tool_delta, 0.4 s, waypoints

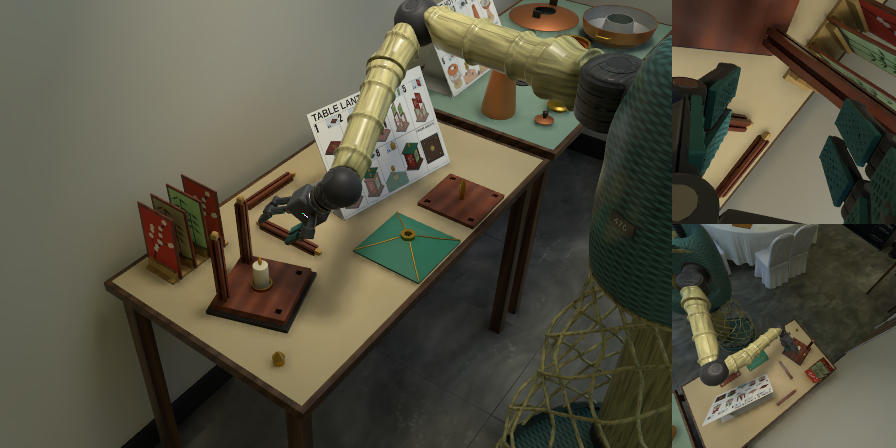R -140 1058 1310, -63 70 34, -71 -69 12, 70. Base. Camera 1222, -1 63 78, 100 1 0

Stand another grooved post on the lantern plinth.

R446472528509498419500 B500500500
